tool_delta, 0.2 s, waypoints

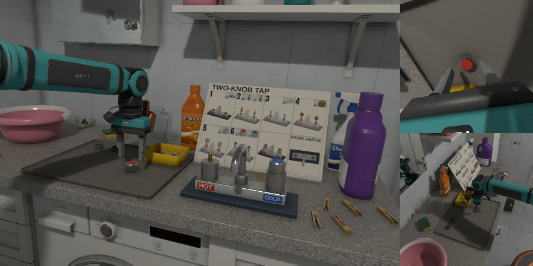R -199 322 904, 0 100 0, -95 0 32, 60. Camera 381, 1 26 97, 100 -4 0

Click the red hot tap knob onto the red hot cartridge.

R500501529
